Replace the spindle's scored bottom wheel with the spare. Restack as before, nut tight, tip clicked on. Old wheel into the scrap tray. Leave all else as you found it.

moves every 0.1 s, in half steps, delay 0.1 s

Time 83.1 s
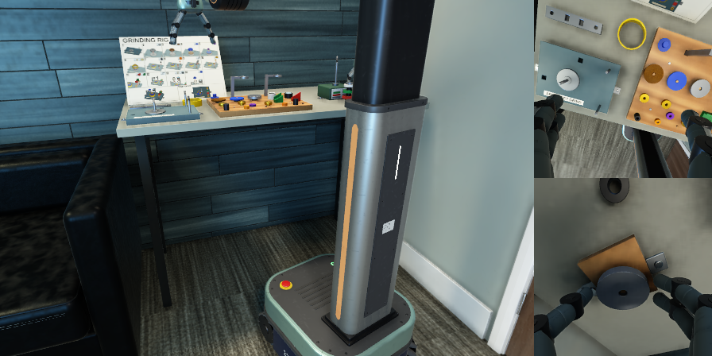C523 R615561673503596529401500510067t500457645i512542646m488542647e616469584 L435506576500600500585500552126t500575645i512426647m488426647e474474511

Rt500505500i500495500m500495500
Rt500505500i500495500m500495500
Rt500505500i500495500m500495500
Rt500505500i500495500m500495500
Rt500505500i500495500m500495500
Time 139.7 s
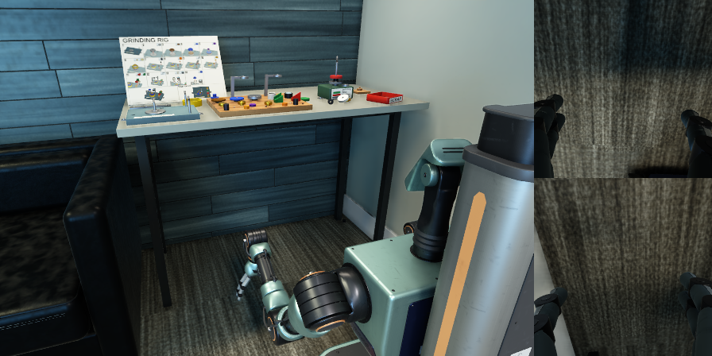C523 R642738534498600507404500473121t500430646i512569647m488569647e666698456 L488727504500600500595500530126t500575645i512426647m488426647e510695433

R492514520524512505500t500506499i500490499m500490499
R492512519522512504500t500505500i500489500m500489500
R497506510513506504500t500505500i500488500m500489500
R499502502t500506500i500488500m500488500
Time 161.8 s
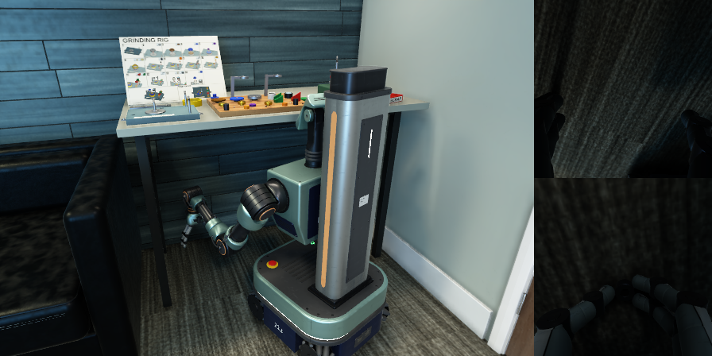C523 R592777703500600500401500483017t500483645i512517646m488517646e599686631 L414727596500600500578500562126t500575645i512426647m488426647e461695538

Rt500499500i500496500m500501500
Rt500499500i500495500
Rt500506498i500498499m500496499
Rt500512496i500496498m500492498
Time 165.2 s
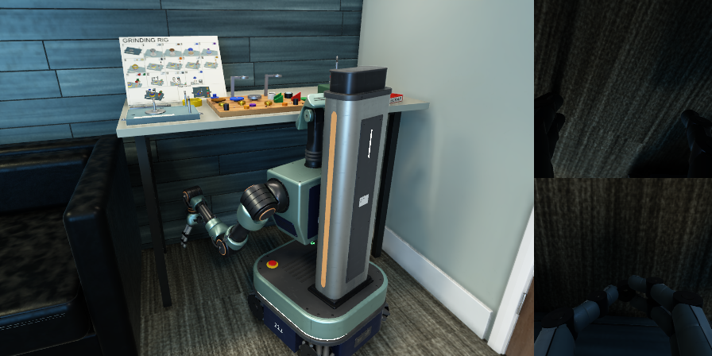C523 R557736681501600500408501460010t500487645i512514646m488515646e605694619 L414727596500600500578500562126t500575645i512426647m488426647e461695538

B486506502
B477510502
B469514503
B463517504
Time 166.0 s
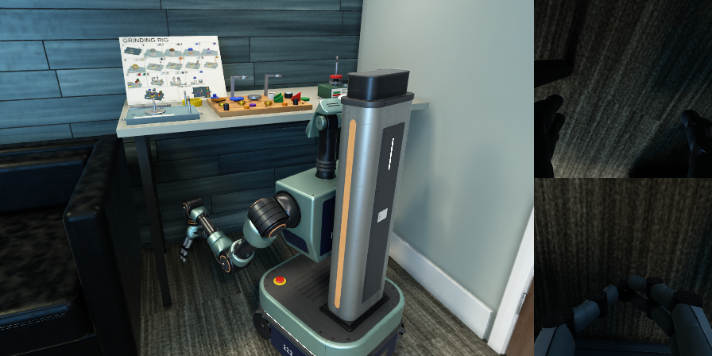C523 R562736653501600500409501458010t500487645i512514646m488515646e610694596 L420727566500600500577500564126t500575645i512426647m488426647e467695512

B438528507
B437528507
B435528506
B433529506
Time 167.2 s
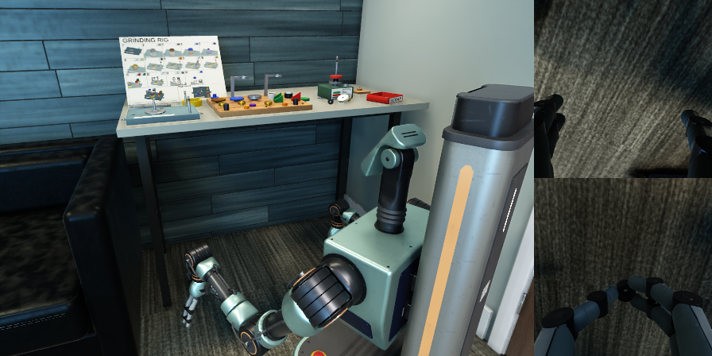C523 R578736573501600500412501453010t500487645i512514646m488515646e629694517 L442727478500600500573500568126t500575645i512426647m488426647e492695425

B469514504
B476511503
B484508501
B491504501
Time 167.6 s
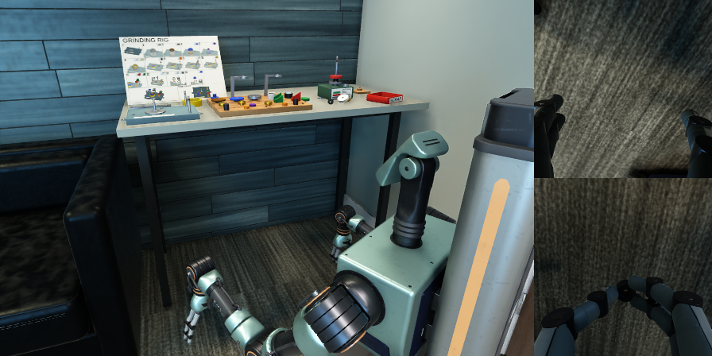C523 R581736559501600500412501452010t500487645i512514646m488515646e633694503 L445727463500600500573500569126t500575645i512426647m488426647e496695410

hold
hold
hold
hold
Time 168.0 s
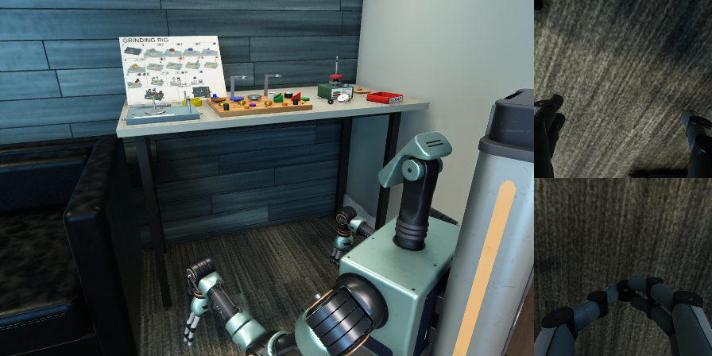C523 R581736558501600500412501452010t500487645i512514646m488515646e633694501 L446727462500600500573500569126t500575645i512426647m488426647e497695407

hold
hold
R516500490
R535504481
R554508473
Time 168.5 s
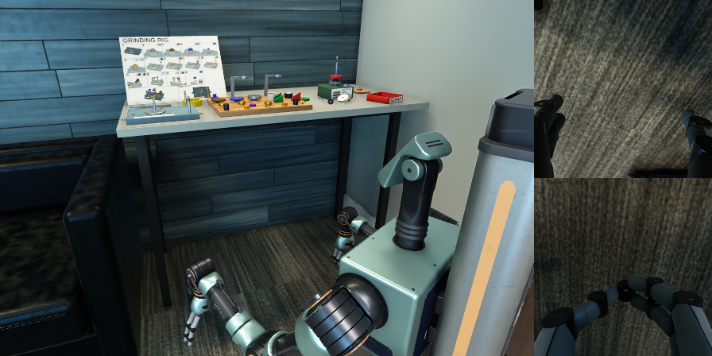C523 R583737557501600500412501452010t500487645i512514646m488515646e635694501 L446727462500600500573500569126t500575645i512426647m488426647e497695408

R564510467
R557508469t500510496m500489496
R540506477
R521502487
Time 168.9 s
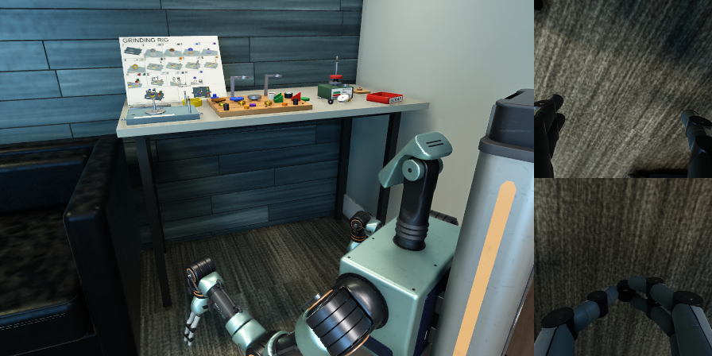C523 R595739551501600501412501452010t500487645i512514646m488515646e653687499 L446727462500600500573500569126t500575645i512426647m488426647e497695407

hold
hold
hold
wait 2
R500494500 L500494500
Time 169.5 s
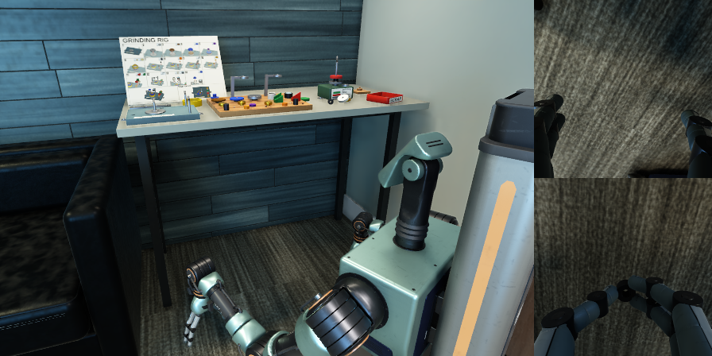C523 R596739550500600500412500452010t500487645i512514646m488515646e657685499 L446727462500600500573500569126t500575645i512426647m488426647e497695407

R500488500e498492499 L500488500e500490500
R500480500e498484499 L500482500e500482500
R500474500e498478499 L501476498e500476500
R500470500e498474499 L501472498e500472500
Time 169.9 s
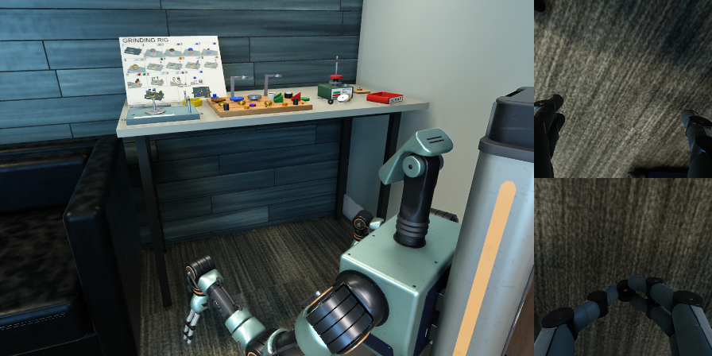C523 R596737550500600500412501452010t500487645i512514646m488515646e657683499 L446724462500600500573500569126t500575645i512426647m488426647e497693408

R501464498e498466499 L500464500e500464500
R501456498e498460499 L500456500e500458500
R500450500e499456502 L500450500e499456502
R500444500e501452504 L501446498e498456501
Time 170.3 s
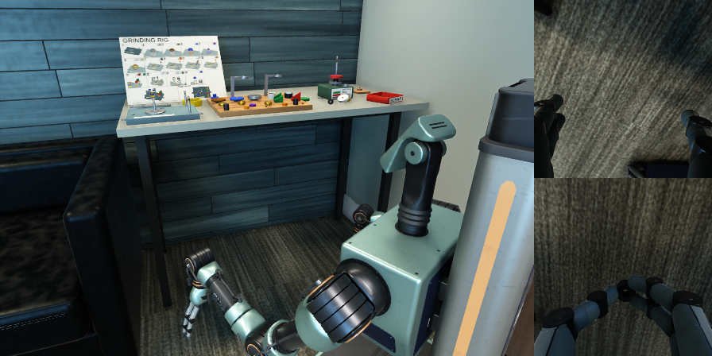C523 R596729550501600500412501452010t500487645i512514646m488515646e657675499 L446716462500600500573500569126t500575645i512426647m488426647e497686408

R501448498e501454502 L501450498e498456501
R501452498e500458500 L500454500e498456501
R500456500e498460499 L500456500e499456502
R500456500e496460499 L500456500e500456500
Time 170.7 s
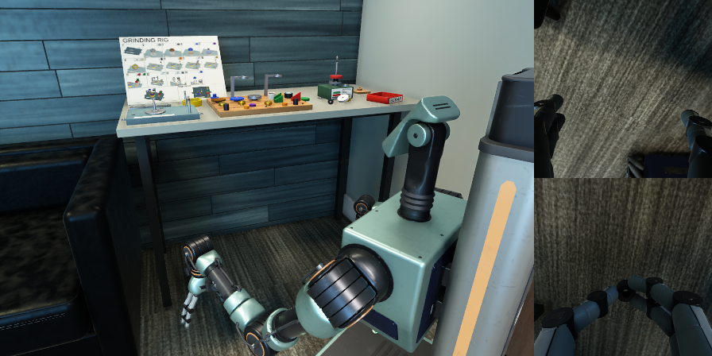C523 R596718550501600500412501452010t500487645i512514646m488515646e658665500 L446706462500600500573500569126t500575645i512426647m488426647e497677408

R500458500e496460499 L501458498e500456500
R501456498e498460499 L501458498e500458500
R501454498e500458500 L501454498e500458500
R501458498e498460499 L498456499e500458500
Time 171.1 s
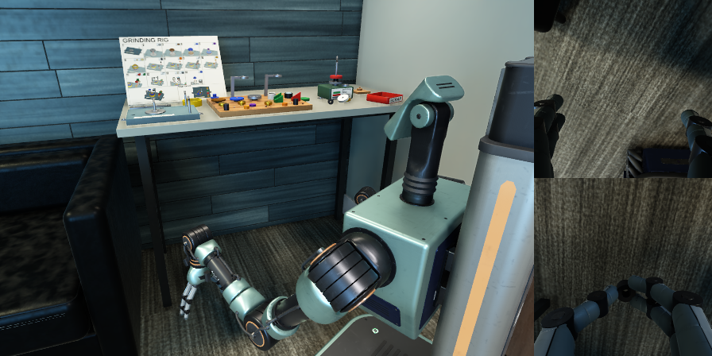C523 R596709550501600500412501452010t500487645i512514646m488515646e657656499 L446697462500600500573500569126t500575645i512426647m488426647e497667408

R500456500e498460499 L498456499e499456502
R500456500e498460499 L501458498e500458500
R500454500e498458501 L501456498e500458500
R501456498e498460499 L501458498e500458500
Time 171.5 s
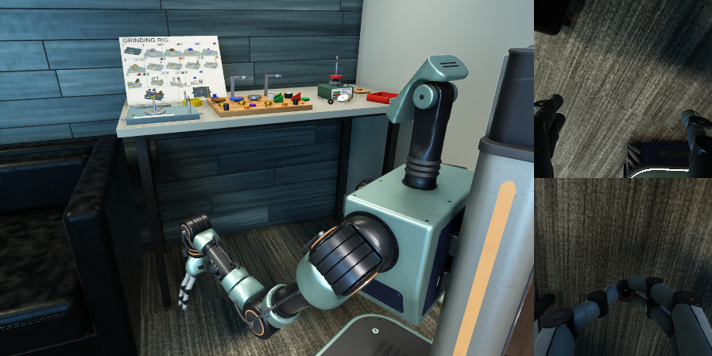C523 R596700550500600500412500452010t500487645i512514646m488515646e657647500 L446688462500600500573500569126t500575645i512426647m488426647e497658408

R501458498e498460499 L500458500e500458500
R501454498e498460499 L500456500e499458502
R500454500e498458501 L500454500e499458502
R500456500e498460499 L501456498e500458500
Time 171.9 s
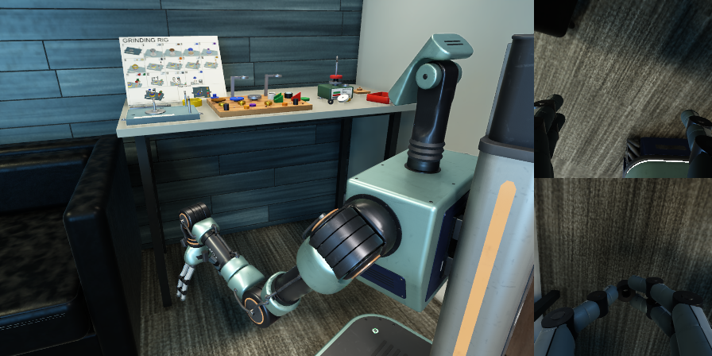C523 R596691550501600500412501452010t500487645i512514646m488515646e658638500 L446679462500600500573500569126t500575645i512426647m488426647e497649408

R500458500e498460499 L501458498e500458500
R501458498e498460499 L501460498e500458500
R501458498e498460499 L500458500e500458500
R501454498e498460499 L500456500e499458502
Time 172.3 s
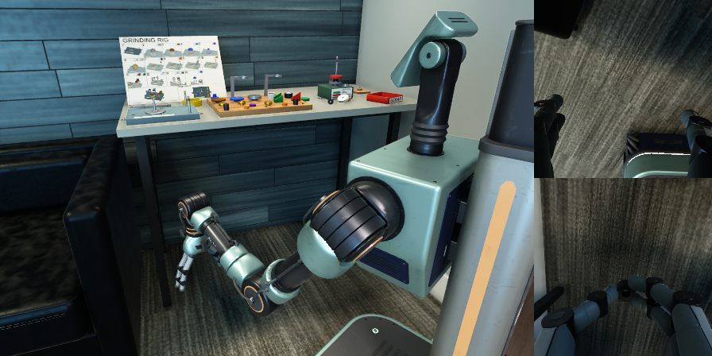C523 R596682550500600500412500452010t500487645i512514646m488515646e658629499 L446670462500600500573500569126t500575645i512426647m488426647e497640408

R501454498e498460499 L501456498e499458502
R500458500e496462499 L501460498e500458500
R500456500e496460499 L501458498e500456500
R501454498e498458499 L501454498e500454500
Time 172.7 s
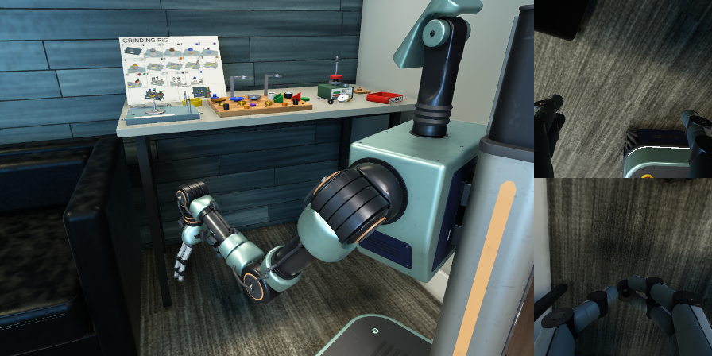C523 R596673550501600500412501452010t500487645i512514646m488515646e658620499 L446661462500600500573500569126t500575645i512426647m488426647e497632408

R501454498e498458499 L501454498e499456502
R501454498e498458499 L500454500e499456502
R501452498e498458501 L500454500e498456501
R501456498e498460499 L501456498e498458499
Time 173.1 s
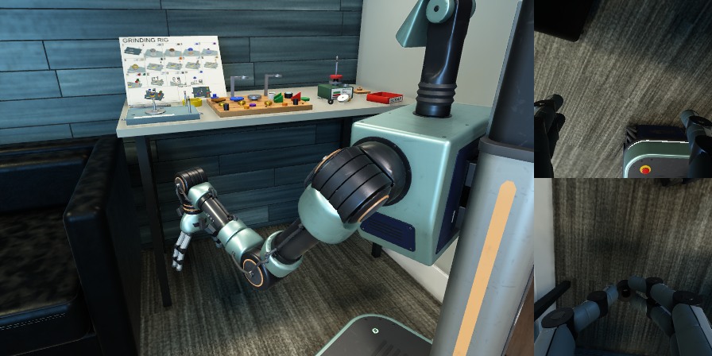C523 R596664550500600500412501452010t500487645i512514646m488515646e658611499 L446651462500600500573500569126t500575645i512426647m488426647e497622408

R500456500e498460499 L499456498e498458499
R501458498e496462499 L499458498e500458500
R501454498e498460499 L501456498e499456502
R501456498e498460499 L501456498e499458502
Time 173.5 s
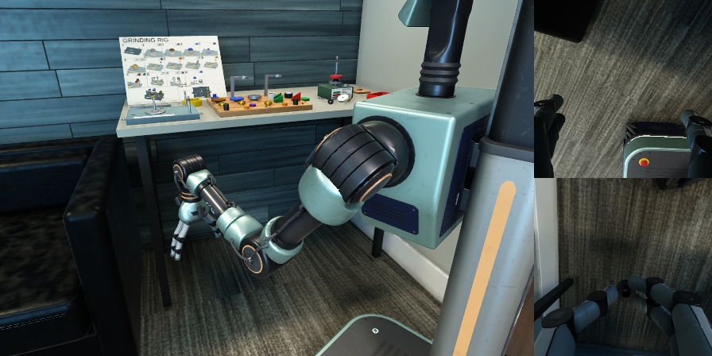C523 R596655550501600500412501452010t500487645i512514646m488515646e658602499 L446642462500600500573500569126t500575645i512426647m488426647e497613408

R501456498e498462499 L501458498e499458502
R501458498e496462499 L500458500e500458500
R501460498e496462499 L501462498e500458500
R501462498e495464496 L501464498e500458500
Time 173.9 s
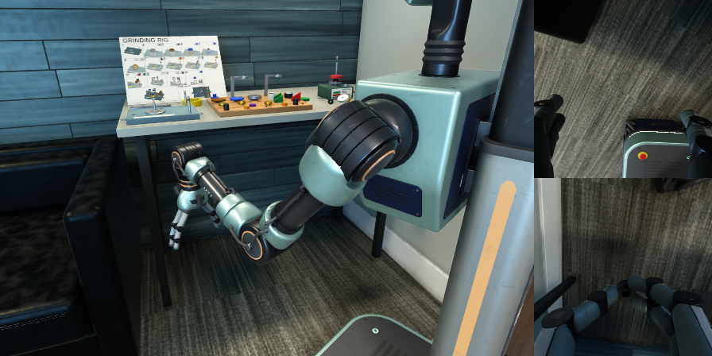C523 R596646550501600500412501452010t500487645i512514646m488515646e658593499 L446633462500600500573500569126t500575645i512426647m488426647e497604408

R501466498e493468496 L501468498e501460498
R501476498e495478496 L501476498e500472500
R500482500e496486499 L501484498e500482500
R500488500 L501490498
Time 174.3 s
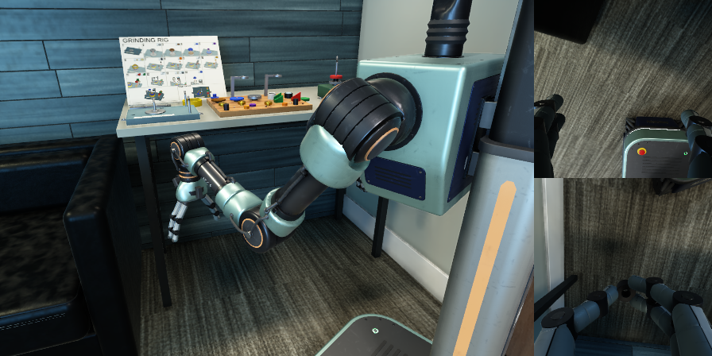C523 R596640550500600500412500452010t500487645i512514646m488515646e657586499 L446628462500600500573500569126t500575645i512426647m488426647e497596407

hold
hold
R501494498 L500494500
R501490498e498496499 L500490500e498492501
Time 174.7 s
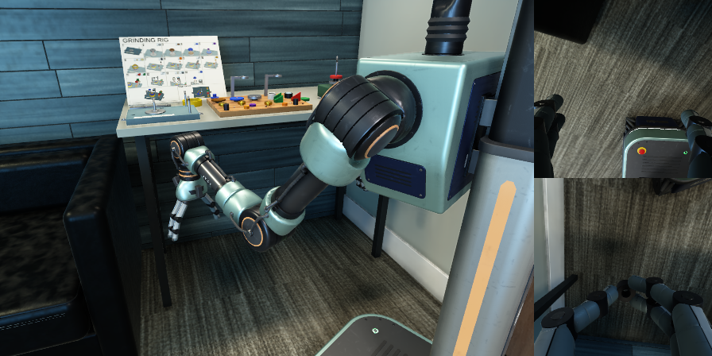C523 R596640550500600500412501452010t500487645i512514646m488515646e657585499 L446627462500600500573500569126t500575645i512426647m488426647e497595407

R501484498e498490499 L501486498e500486500
R501478498e498482499 L499480498e500480500
R501474498e498478499 L499474498e498474499
R501466498m500488495e496470499 L501466498e500468500
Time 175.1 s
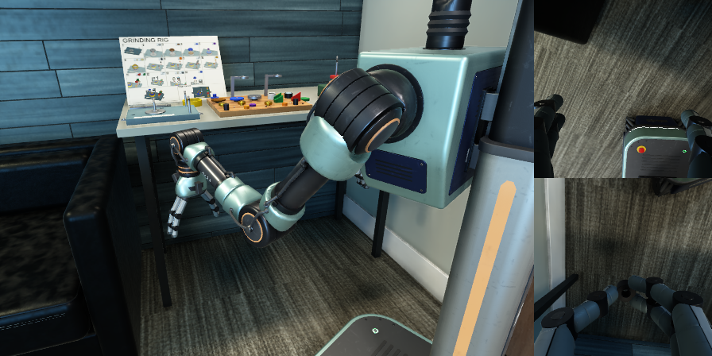C523 R596636550500600500412501452010t500487645i512514646m488515646e657582499 L446624462500600500573500569126t500575645i512426647m488426647e497593407

R501460498e496464499 L501460498e500460500
R501454498e498460499 L501456498e499456502
R501448498e499456502 L501450498e498454501
R501444498e501454504 L501446498e497454503
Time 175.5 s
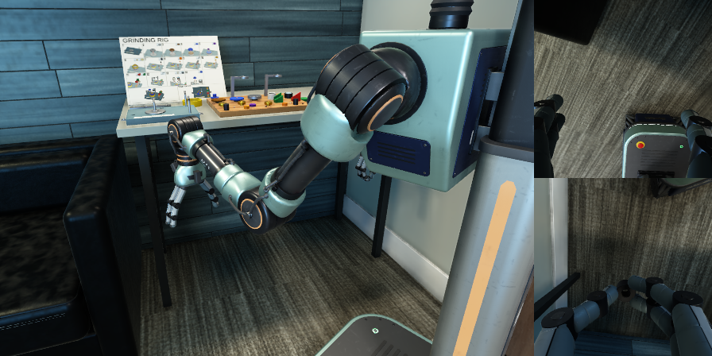C523 R596628550501600500412501452010t500487645i512514646m488514646e657574499 L446615462500600500573500569126t500575645i512426647m488426647e497585407

R501448498e499456504 L501448498e497454503
R501452498e498458501 L501452498e498456501
R501456498e498460499 L501456498e499456502
R501456498e496460499 L501456498e499456502
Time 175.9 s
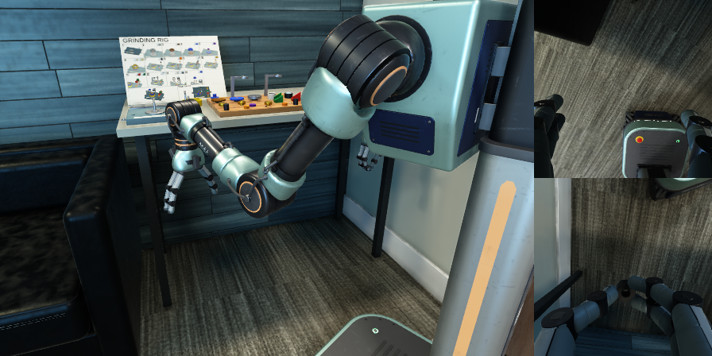C523 R596617550501600500412501452010t500487645i512514646m488514646e658564499 L446605462500600500573500569126t500575645i512426647m488426647e497576408

R501456498e496460499 L501456498e499456502
R501456498e496460499 L501456498e498456501
R501452498e498458501 L499454498e498456501
R501454498e496460499 L499456498e498456501
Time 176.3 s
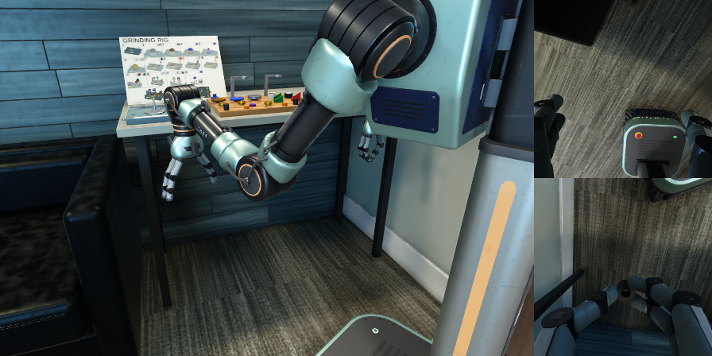C523 R596608550500600500412501452010t500487645i512514646m488514646e658555499 L446596462500600500573500569126t500575645i512426647m488426647e497566408

R501456498e496462499 L501458498e499458502
R501456498e496462499 L501458498e499458502
R501456498e496462499 L501458498e499458502
R501454498e498460501 L501454498e498458501
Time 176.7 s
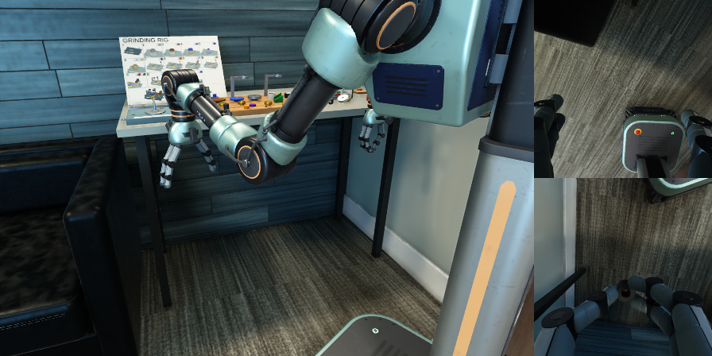C523 R596599550501600500412501452010t500487645i512513646m488514646e658546500 L446587462500600500573500569126t500575645i512426647m488426647e497557408

R501454498e498460499 L501454498e499456502
R501458498e496462499 L501458498e499458502
R501458498e496464499 L501460498e500458500
R501458498e496462499 L501458498e500458500
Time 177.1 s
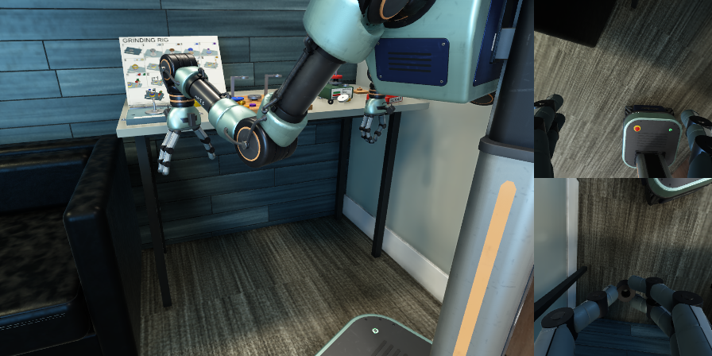C523 R596590550500600500412501452010t500487645i512514646m488514646e658537500 L446578462500600500573500569126t500575645i512426647m488426647e497548408

R501454496e498460501 L499454498e498456501
R501454496e498460499 L499456496e498458501
R501456498e496462499 L501458496e500458500
R501458498e494464498 L501460498e500458500
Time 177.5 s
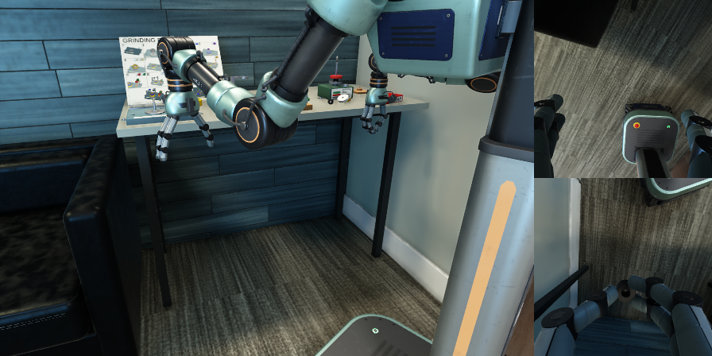C523 R596581550501600500412501452010t500487645i512513646m488514646e658528500 L446569462500600500573500569126t500575645i512426647m488426647e497539408

R499456498e496462501 L501456498e499456502
R499456498e496462499 L501456498e499456502
R501454498e498460499 L501454498e499456502
R501456496e498460499 L501458498e499458502
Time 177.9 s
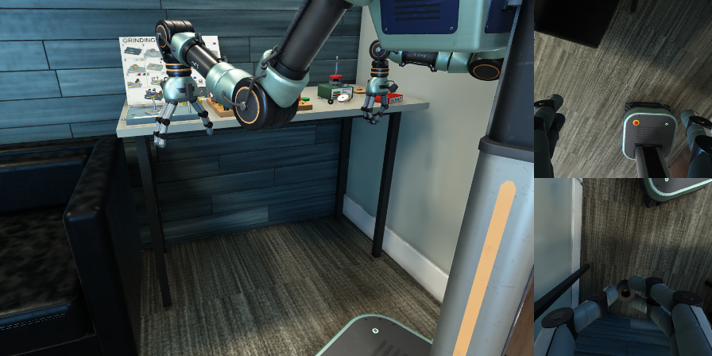C523 R596572550500600500412501452010t500487645i512513646m488514646e658519499 L446560462500600500573500569126t500575645i512426647m488426647e497530408

R501456496e498462499 L499458498e498458501
R501456498e496462501 L499456498e498458501
R501460498e496464499 L501460496e500460500
R501456498e496462499 L501458496e500458500
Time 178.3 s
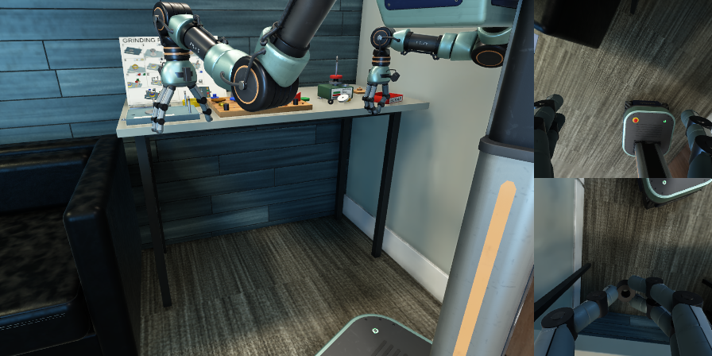C523 R596563550500600500412501452010t500487645i512513646m488514646e658510500 L446551462500600500573500569126t500575645i512426647m488426647e497522408

R501454498e496460501 L501456498e499456502
R501452498e498458501 L501454498e498454501
R501458496e496462499 L501458498e499456502
R501458496e496462499 L501458498e499458502
